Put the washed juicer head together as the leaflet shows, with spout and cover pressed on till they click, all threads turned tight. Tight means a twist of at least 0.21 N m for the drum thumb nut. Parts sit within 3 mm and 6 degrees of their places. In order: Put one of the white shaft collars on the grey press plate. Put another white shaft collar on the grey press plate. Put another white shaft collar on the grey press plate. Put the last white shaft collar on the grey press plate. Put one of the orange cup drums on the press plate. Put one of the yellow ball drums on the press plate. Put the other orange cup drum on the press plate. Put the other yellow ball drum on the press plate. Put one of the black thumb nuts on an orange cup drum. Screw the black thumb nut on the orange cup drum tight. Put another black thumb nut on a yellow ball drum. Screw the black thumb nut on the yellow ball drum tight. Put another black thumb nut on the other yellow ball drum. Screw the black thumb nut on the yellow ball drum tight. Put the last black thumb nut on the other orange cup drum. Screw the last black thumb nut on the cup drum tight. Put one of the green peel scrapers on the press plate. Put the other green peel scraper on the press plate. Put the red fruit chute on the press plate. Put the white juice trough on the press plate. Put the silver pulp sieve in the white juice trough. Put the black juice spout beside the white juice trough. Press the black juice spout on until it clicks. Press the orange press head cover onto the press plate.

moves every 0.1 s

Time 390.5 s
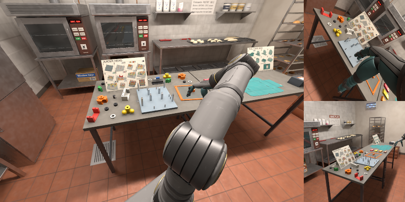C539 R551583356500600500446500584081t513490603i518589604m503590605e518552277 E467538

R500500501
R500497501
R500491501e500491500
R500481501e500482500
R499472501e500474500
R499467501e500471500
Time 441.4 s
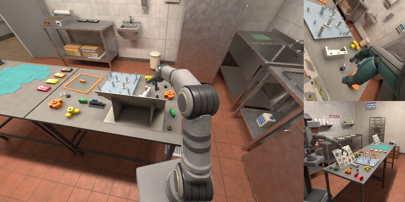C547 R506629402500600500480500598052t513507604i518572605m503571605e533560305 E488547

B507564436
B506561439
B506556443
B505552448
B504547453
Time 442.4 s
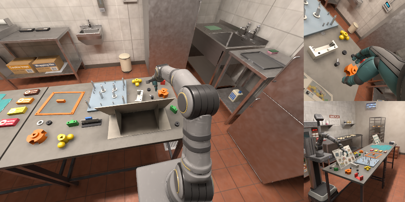C547 R506629402500600500480500598052t513507604i518572605m503571605e532560304 E488547

B500511488
hold
hold
hold
hold
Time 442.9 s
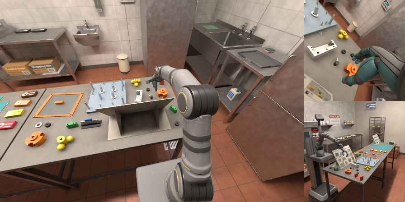C547 R505629402500600500480500598052t513507604i518572605m503571605e531560304 E488547

hold
B500502500
B501507500
B502516500
B504526499
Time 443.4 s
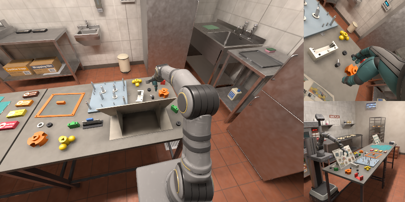C547 R505629402500600500480500598052t513507604i518572605m503571605e531560304 E488547

B505535499
B506542499
B507550499
B508556498
B509562498
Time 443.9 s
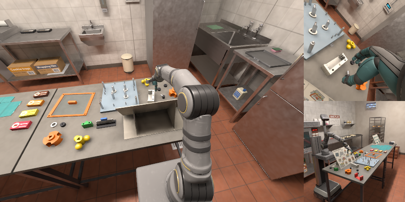C547 R505629402500600500480500598052t513507604i518572605m503571605e534560304 E488547

B510566498
B510569499
B510571499
B510572498
B510571498
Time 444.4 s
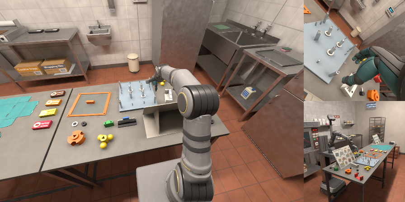C547 R506629402500600500480500598052t513507604i518572605m503571605e535560304 E488547

B510570498
B510567498
B509563498
B508557499
B507551499
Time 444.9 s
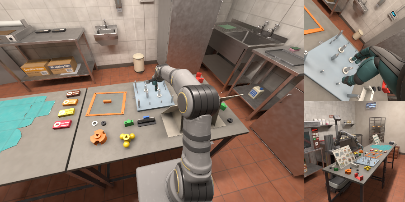C547 R506629402500600500480500598052t513507604i518572605m503571605e531560304 E488547

B506543499
B505536499
B504527499
B503518500
B501509500
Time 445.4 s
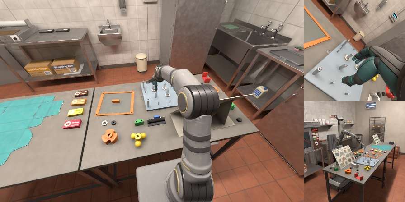C547 R506629402500600500480500598052t513507604i518572605m503571605e532560304 E488547

hold
hold
hold
hold
R489505495
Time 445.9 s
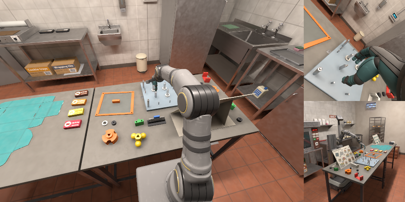C547 R505629402500600500480500598052t513507604i518572605m503571605e531560304 E488547

R477510489
R461517482
R449522476
R441525472
R438527470
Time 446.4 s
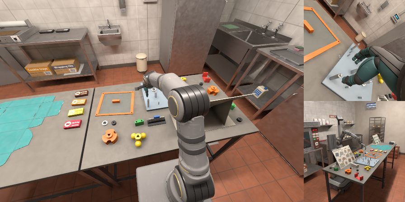C547 R489637394500600500480500598052t513507604i518572605m503571605e524559302 E488547

R436528470
R436528470
R436528470
R437527470
R437527470
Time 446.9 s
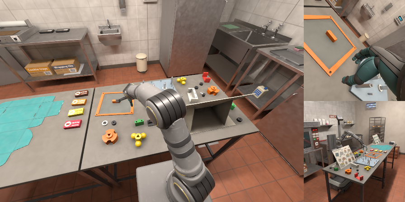C547 R464648383500600500480500598052t513507604i518572605m503571605e509562300 E488547

R436527470500499500500
R436528470
R436528470
R437528470
R437527470
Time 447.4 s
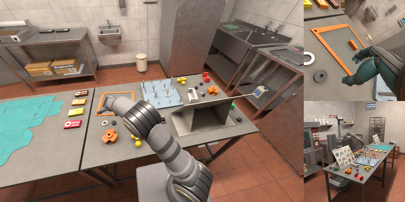C547 R438659371501600500480500598052t513507604i518572605m503571605e494571297 E488547

R438528470
R441528472
R454529477
R468528484
R483521492
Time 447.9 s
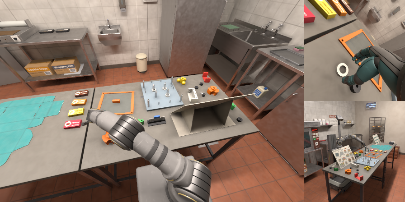C547 R419670362501600500480500598052t513507604i518572605m503571605e482584294 E488547

R493512497
hold
hold
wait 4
R502499501
hold
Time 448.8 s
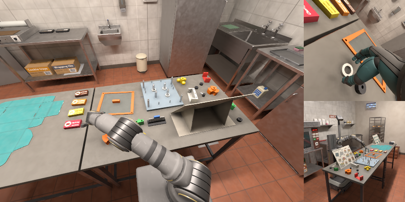C547 R418672361500600500480500598052t513507604i518572605m503571605e480587294 E488547

hold
hold
hold
R501504501t500506500i500495500m500495500
R501509501
R501513501t500506500m500495500
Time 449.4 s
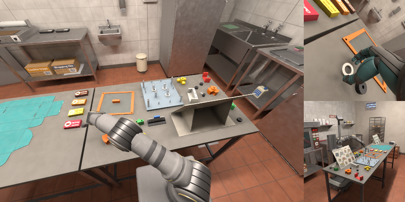C547 R418674362500600500480500598043t513511604i518568605m503567605e480587294 E488547

R501514501t500505500i500495500m500495500
R501510500t500504500i500495500m500495500
Rt500504500i500495500m500495500
R501502500t500504500i500495500m500495500
Rt500504500i500494500m500495500
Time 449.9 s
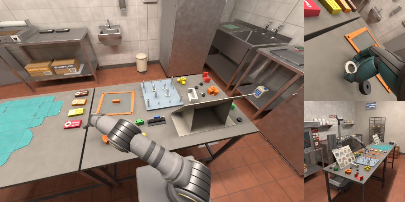C547 R418677362500600500480500598032t513516605i518561606m503561605e479589294 E488547

Rt499500500i500499500m500499500
Rt500504499i500498499
Rt500509498i500496499m500499499
R501498501t501512498i500493499m500497499
R501492501i500493499
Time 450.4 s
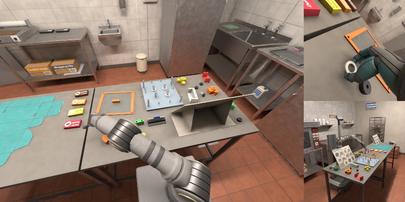C547 R418677362500600500480500598030t513517604i518561606m503560605e479589294 E488547

R501485501t501511498i500492498m500495499
R501480500
R501480500
R501485500
R501491500
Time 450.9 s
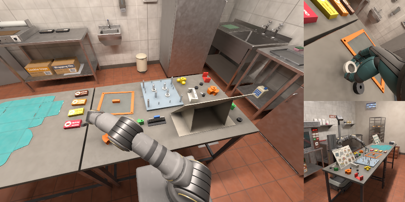C547 R418670362500600500479500598030t513517604i518560605m503559605e480586294 E488547

hold
hold
hold
R511497507500502501500
R522494515500505501500
R538490526500508500500
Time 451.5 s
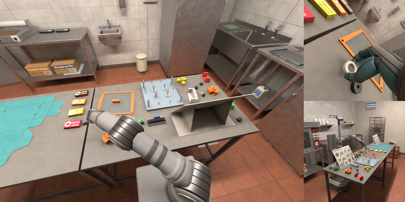C547 R420669363500600500481500598030t513517604i518560605m503559605e482584294 E488547

R549487533499510500500
R556486537499512499500
R560485539500513500500
R561484540500513499500
R561484540500513499500
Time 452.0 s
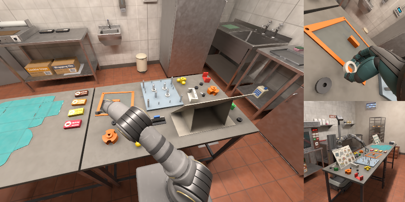C547 R441664377500600500496500600030t513517604i518560605m503559605e488578299 E488547

R561484540500514499500
R561485540500514500500
R561485540500514500500
R561485540500513500500
R561484540500513499500e524499521
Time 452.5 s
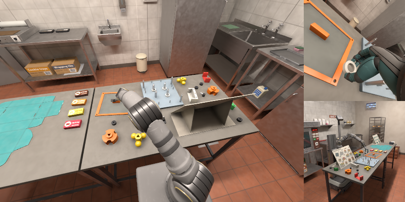C547 R464658392501600500515500599029t513517604i518560605m503558605e496575305 E488547

R561484540500513499500
R561484540500513500500
R561485540500513500500
R561485540500513500500
R561485540500513499500
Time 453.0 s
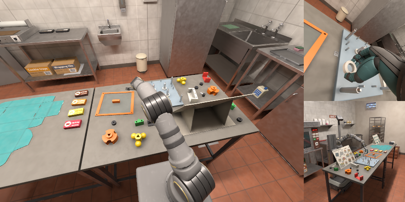C547 R488652408501600499532501595029t513517604i518560605m503558605e505577313 E488547

R559486539501513499500
R555489536501512499500
R543499528501510500500
R531508519500507500500
R517510510
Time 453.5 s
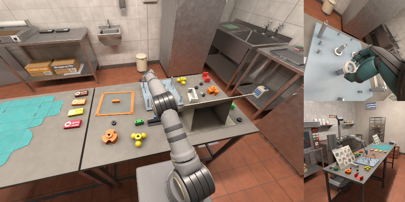C547 R507650421501600499546500589029t513517604i518560605m503558605e512584322 E488547

hold
R503503501
hold
hold
Rt502511498i499492499m501498499
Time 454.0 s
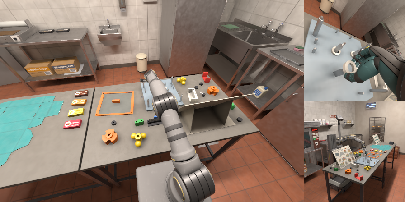C547 R509652422502600499547500588029t513517604i518560605m503558605e513586323 E488547

hold
hold
hold
R500499500
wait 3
R502501500502500502500
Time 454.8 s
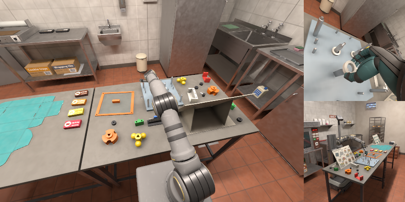C547 R509652422502600499547500588029t514517604i518560606m504558605e513586323 E488547

R503503500504500504500
R503508499
R502513499502500503500
R501517500
R501520500
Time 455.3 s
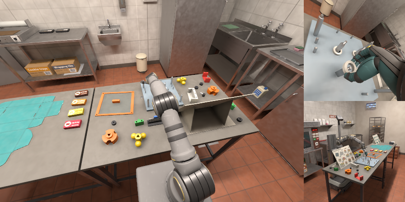C547 R509656422498600502547499588029t514517604i518560606m504558605e513585322 E488547

R501524500
R501527500
R500531500
R500533500
R500530500
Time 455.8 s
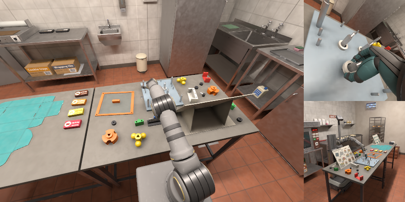C547 R509667422498600502547499588029t514517604i518560606m504559605e512590324 E488547

R501523500
R501515499
hold
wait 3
R501500500t500505499i499496499m500499500
R501499500t500499500i500499500m500499500
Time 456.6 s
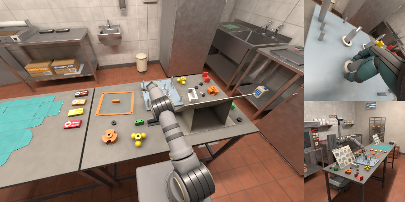C547 R509672422497600503547499588030t514517604i518561606m504559605e511593325 E488547

Ri500501500m500501500
R500497500t500499500i500502500m500502500
R500488500t500498500i500503500m500503500
R500475499t500501500i500499500m500501500
R498458496t500495500i500506500m500506500
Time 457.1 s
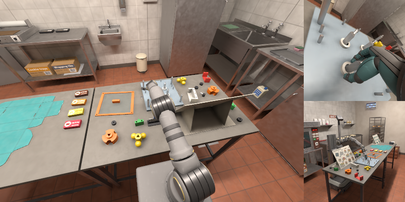C547 R509668422497600502547499588034t514515604i518563606m504561605e511592325 E488547

R493446491t500491500i500510500m500511500
R484445480500499500500i500509500
R474451469t499495500
R465463458500498499500t499498500
R459474451
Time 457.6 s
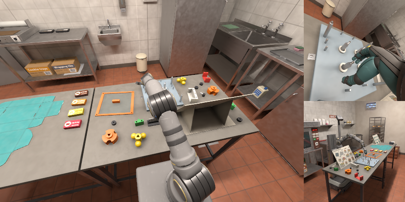C547 R501649412498600503546498589052t513507604i518572606m504572605e509577316 E488547

R456485447499498499500
R454494445
R454500445498498500500
R454504445499498500500
R455506445499498500500
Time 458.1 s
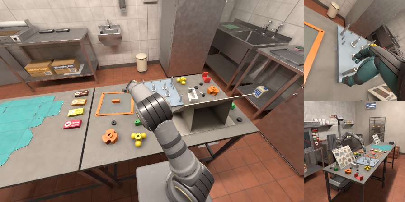C547 R482647391498600502544499590053t513507604i518572606m504572605e502567301 E488547

R455508445499498499500
R455509445499498499500
R454510445499498499500
R455510445499498500500
R454510445499498500500
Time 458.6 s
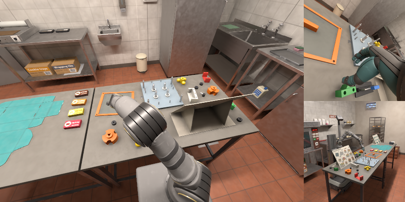C547 R464651369499600501541499591053t513507604i518572606m504572605e496565289 E488547

R455510445499498500500e489500480
R454510445499498500500
R454510445499498500500
R454509445499498499500
R455510446499498499500
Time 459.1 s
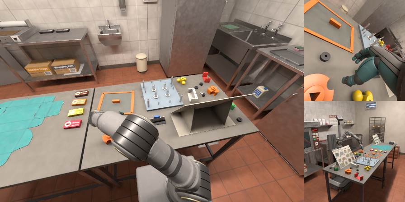C547 R446655348500600501539500592053t513507604i518572606m504572605e491566281 E488547

R458511449499498499500
R467516460
R478519472
R488516485
hold
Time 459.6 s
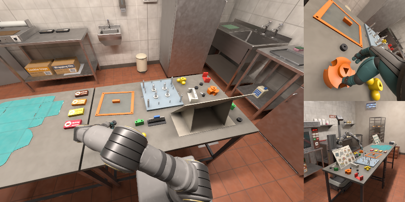C547 R435661334500600500538500593053t513507604i518572606m504572605e485571277 E488547

hold
hold
R501500500
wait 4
R502500502
hold
hold
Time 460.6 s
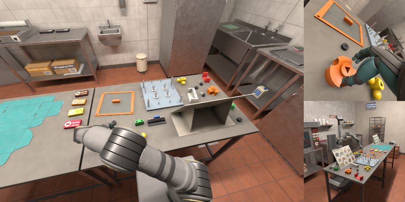C547 R435662334500600500537500593053t513507604i518572606m504572605e484571277 E488547

R501499501
hold
hold
R501505501500499501500t500505500i500497499m500495500
R501511502500498501500
R501516502t500505500i500496500m500495500
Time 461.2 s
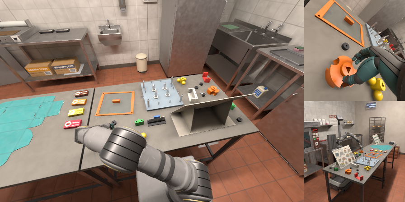C547 R435664334500600500536500593046t513510604i518569605m504568605e484572277 E488547

R501516502t500505500i500495500m500495500
R501511501t500504500i500495500m500495500
R501506501t500504500i500495500m500495500
Rt500504500i500495500m500495500
Rt500499500i500495500m500498500
Rt499500500i499500500m499500500
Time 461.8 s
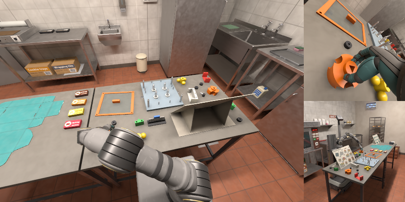C547 R435667335499600500536500593036t513513605i518562605m504562605e483573277 E488547

Rt500506499i500498499m500499499
Rt501512498i500496499m500497499
R501499500t501515497i500492499m500495499
R501492501
R501485501i500491499m500494499
R501480501t501513498
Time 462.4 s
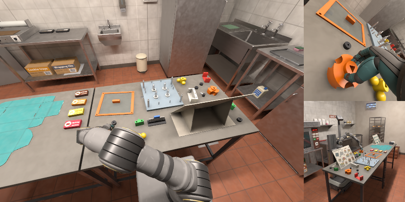C547 R435665335500600500536500593033t513516604i518561605m503562605e483573277 E488547

R501479501
R501483500i499492498
hold
hold
hold
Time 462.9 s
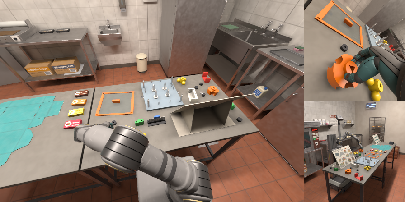C547 R435660334499600500536500593033t513515604i518561605m503561605e486570277 E488547

hold
R508495510
R517491521
R530484536
R538480545500499500500
R544477551
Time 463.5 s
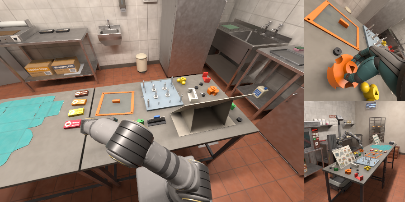C547 R442657343499600500536500593033t513515604i518561605m503561605e489567279 E488547

R546476554
R547475555500499499500
R547475556
R548475556
R548475556
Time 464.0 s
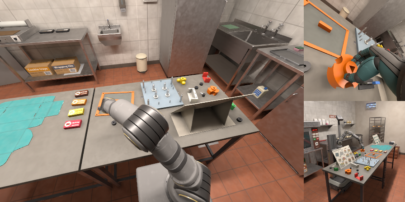C547 R460648364500600500534500594033t513515604i518561605m503561605e498562287 E488547

R548475555501499500500
R547475555
R548477555
R548480556500499500500
R549485557
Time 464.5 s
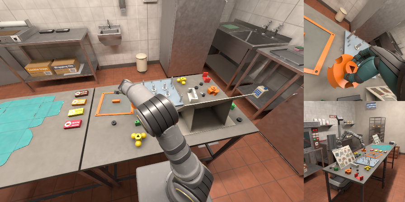C547 R478639386500600500533500594033t513515604i518561605m503561605e504562295 E488547

R549490558500499500500
R549496558
R550500558501499500500
R549506557
R547511555501499500500
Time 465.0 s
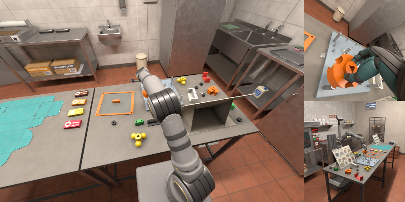C547 R496637408501600500532500595033t513515604i518561605m503561605e510570310 E488547

R541514547
R532513537
R521509523
hold
hold
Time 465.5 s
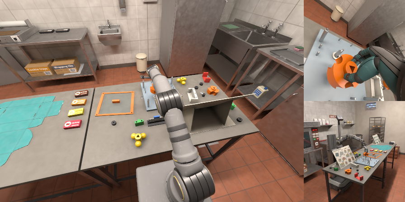C547 R508642422501600500532500595033t513515604i518561605m503561605e516580320 E488547

hold
hold
R501500500t500514497
R501501501500499500500
R501506501
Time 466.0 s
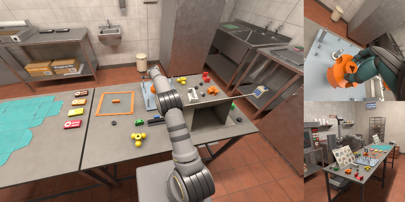C547 R508643422501600500531500595033t513516604i518561605m503561605e516580321 E488547

R500511500
R500516500
R500518500
R501519500
R501522499
